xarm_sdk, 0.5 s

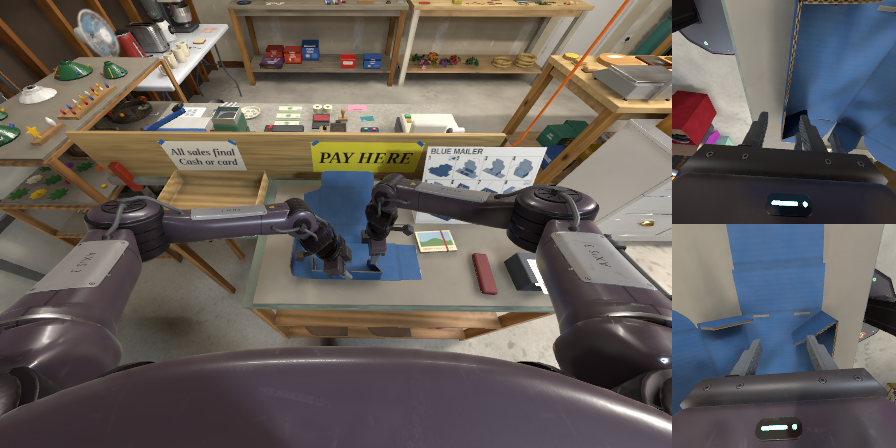R 487 -123 91, -1 -1 -100, -100 0 1, 64. L 416 -38 113, -1 -43 -90, 100 -2 0, 45. Base. Head 0 55. Camera 128 0 774, 57 0 -82, 0 -100 0
right.set_servo_cartesian([487.2, -123.5, 91.2, 179.6, -0.3, -89.9])
right.set_gripper_position(496)
left.set_servo_cartesian([415.8, -38.2, 113.3, -179.8, 25.2, 88.8])
left.set_gripper_position(346)
base.move(0.0, 0.0, 0.0)
head.move(0.0, 55.1)

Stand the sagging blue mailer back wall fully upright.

right.set_servo_cartesian([487.6, -123.4, 88.5, 179.9, -0.2, -89.9])
left.set_servo_cartesian([417.3, -59.7, 55.9, -180.3, 24.7, 89.1])
left.set_gripper_position(122)
